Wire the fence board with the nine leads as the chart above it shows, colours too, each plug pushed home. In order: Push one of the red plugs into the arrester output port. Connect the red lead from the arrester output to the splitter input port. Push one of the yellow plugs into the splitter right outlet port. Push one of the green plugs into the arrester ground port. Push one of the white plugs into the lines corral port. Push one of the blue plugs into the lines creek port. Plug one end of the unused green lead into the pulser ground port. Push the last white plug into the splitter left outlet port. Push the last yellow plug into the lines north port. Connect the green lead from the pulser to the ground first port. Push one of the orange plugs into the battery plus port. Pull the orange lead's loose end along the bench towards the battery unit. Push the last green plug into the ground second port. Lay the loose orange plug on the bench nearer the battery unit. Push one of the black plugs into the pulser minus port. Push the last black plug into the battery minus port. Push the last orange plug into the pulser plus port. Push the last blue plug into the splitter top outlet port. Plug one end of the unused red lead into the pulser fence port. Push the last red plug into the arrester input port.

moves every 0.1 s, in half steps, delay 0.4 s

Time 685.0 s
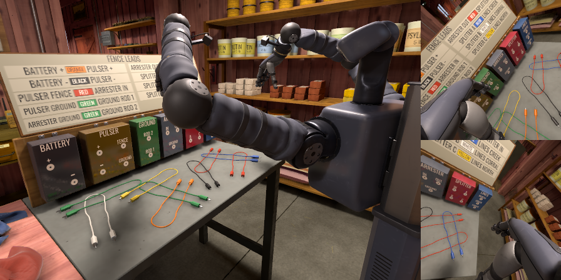C518 R559524512500600500457500590096t515488623i521606624m504606625r487607622l472604602e646498508 L469526453500600500543500410096t515512623i521394624m504394625r487393622l472396602e488518364

hold
Lm500502500
Li498500500m500519499r500511501l500502501
Li496500500m500544485r500542494l502524507
Li495500500m502556462r502564467l506554496
Lm502543456r503553448l507562468
Li498500500m502519468r502525453l504539454
Lm501505486r501504475l502513462
Lm500501494l500499483
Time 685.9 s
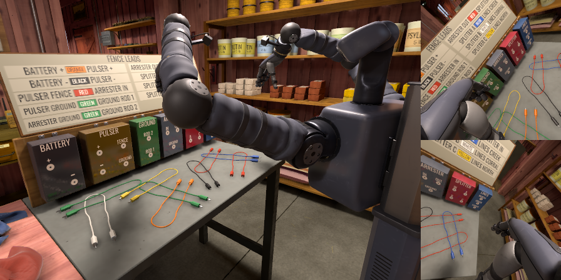C518 R559524512500600500457500590096t515488623i521606624m504606625r487607622l472604602e646498508 L469526454500600500543500410087t515512623i518395624m504426618r487421621l473409608e488518364

Lm500500495r500499497
Rm500498500 Lr500500498
Ri498500500m500481499r500489501l500498501 Lr500500499l501500499
Ri496500500m500456485r500458494l502476507
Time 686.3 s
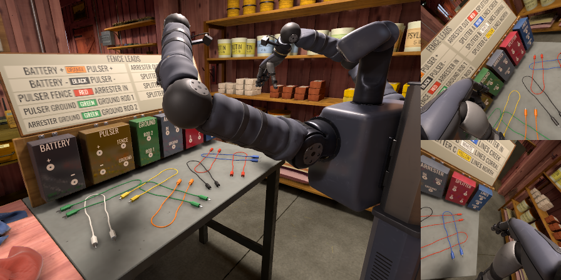C518 R559524512500600500457500590096t515488623i521606624m504606625r487607622l472604602e646498508 L469526454500600500543500410072t515512623i516395624m506457579r490460568l478461563e488518364

Ri495500500m502444462r502436467l506446496
Rm502457456r503448447l507438468
Ri498500500m502481468r502476454l504461454
Rm501495486r501496475l502487462
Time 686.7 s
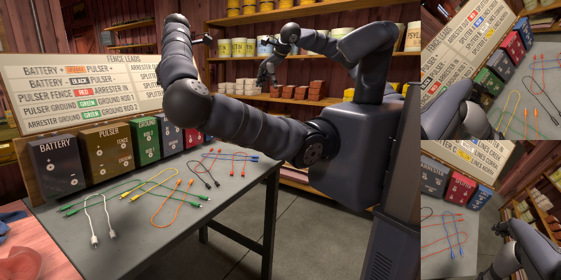C518 R559524512500600500457500590096t515488623i521606624m504602625r487605622l472604602e646498508 L469526454500600500543500410072t515512623i516395624m506456574r490460566l478461561e488518364

Rm500499493r500500493l500501483
Rm500500495
R500496500r500500498 L500496500
R500488500l501500499e500488500 L500488500e500488500
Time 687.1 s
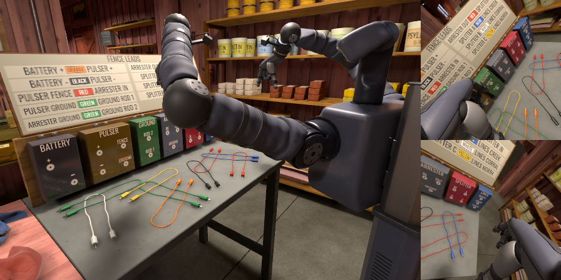C518 R559524512500600500457500590071t515488623i516604624m506544580r490540571l478538570e646498508 L469526454500600500543500410072t515512623i516395624m506456574r490460566l479461560e488518364

R500478500e500476500 L502478500e500478500
R502468498e502466500 L502468500e498468500
R502458498e500460500 L500458498e500460500
R500450500e498456498 L500448498e502450500
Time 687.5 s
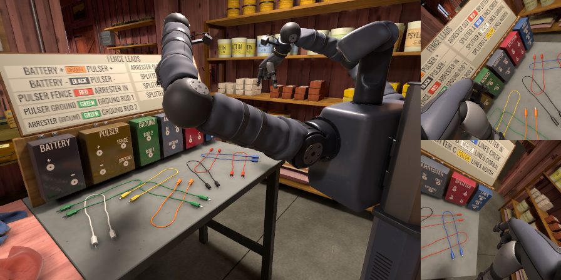C518 R559524512500600500457500590072t515488623i516605624m506544575r490540567l478539561e645498508 L468526454500600500543500410072t515512623i516395624m506456574r490460566l479461560e488518364

R500448500e498456498 L500448500e504450501
R500454500e500458498 L500454500e502454502
R500460500e500460500 L502458500e500460500
R500462500e500460502 L502462500e498462500
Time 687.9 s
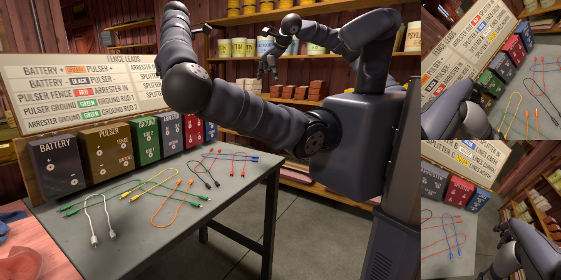C518 R559517512500600500457500590072t515488623i516605624m506544574r490540566l479539560e646491508 L468519454500600500543500410072t515512623i516395624m506456574r490460566l479461560e488511364

R500458500e500458500 L500458500e500458500
R500458500e500458500 L500458500e500458500
R502458500e500458500 L500458500e500458500
R502458500e500458500 L500458500e500458500
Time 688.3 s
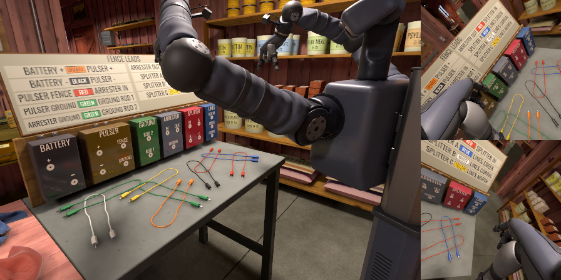C518 R559507512500600500457500590072t515488623i516605624m506544574r490540566l479539560e645482508 L469508453500600500543500410072t515512623i516395624m506456574r490460566l479461560e489501364

R500458500e500458500 L500458500e500458500
R500458500e500458500 L500458500e500458500
R500460500e500460500 L500460500e500460500
R500462500e500462500 L502460500e500462500
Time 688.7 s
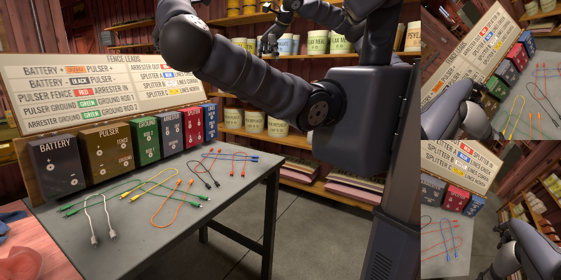C518 R559496512500600500457500590072t515488623i516605624m506544574r490540566l479539560e645473508 L468498453500600500543500410072t515512623i516395624m506456574r490460566l479461560e489492364

R500464500e500462500 L502462500e500464500
R502462500e500462500 L500462500e500462500
R502462500e500462500 L500462500e500462500
R500462500e500462500 L500462500e500462500
